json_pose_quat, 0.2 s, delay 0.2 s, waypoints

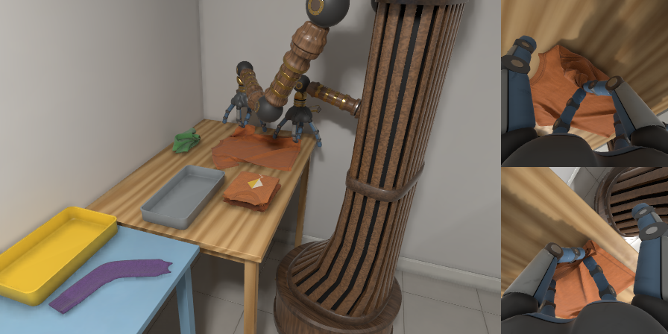R 379 -143 858, -1 0 -100, -26 97 1, 1, tips 0 -11 175, 115 0 177, 0 9 174, -116 0 177. L 642 -48 896, 0 0 -100, 21 -98 0, 0, tips 0 11 175, 116 0 177, 0 -9 173, -116 1 176. Base. Camera -482 1291 1580, 55 -69 -47, -77 -63 2
{"right": {"position": [0.379, -0.143, 0.858], "rotation": [0.003, 0.129, -0.992, -0.003], "gripper": 0.001, "thumb": [0.000, -0.011, 0.175], "index": [0.115, 0.000, 0.177], "middle": [0.000, 0.009, 0.174], "ring": [-0.116, 0.000, 0.177]}, "left": {"position": [0.642, -0.048, 0.896], "rotation": [0.000, 0.995, 0.103, 0.001], "gripper": 0.000, "thumb": [0.000, 0.011, 0.175], "index": [0.116, 0.000, 0.177], "middle": [0.000, -0.009, 0.173], "ring": [-0.116, 0.001, 0.176]}, "base": [0.000, 0.000, 0.000]}

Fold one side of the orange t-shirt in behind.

{"right": {"position": [0.377, -0.140, 0.858], "rotation": [0.000, 0.125, -0.992, -0.001], "gripper": 0.000, "thumb": [0.000, -0.007, 0.172], "index": [0.116, 0.000, 0.177], "middle": [0.000, 0.002, 0.169]}, "left": {"position": [0.640, -0.041, 0.895], "rotation": [0.000, 0.993, 0.116, 0.000], "thumb": [0.000, 0.006, 0.172], "middle": [0.000, -0.003, 0.170], "ring": [-0.116, 0.000, 0.177]}}
